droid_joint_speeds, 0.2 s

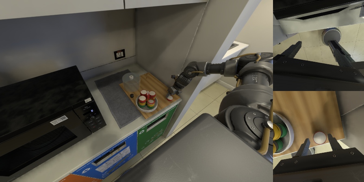R joints 96 81 -122 104 -51 -11 -66, 425 -562 985, 25 -2 -97, -7 -100 0, 62. L joints 155 49 -123 135 -76 41 149, 350 329 1321, 0 0 -100, -34 -94 0, 110. Torso joints 888. Base. Head -32 46. Camera 118 -44 1585, 59 -37 -72, -53 -85 0

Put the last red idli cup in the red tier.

[-0.03, 0.03, -0.01, -0.02, 0.05, 0.01, -0.06, 0.44, 0.00, -0.01, 0.01, 0.01, 0.01, 0.01, 0.02, 0.00, 0.000, 0.000, 0.000, 0.00, 0.00, 0.00]
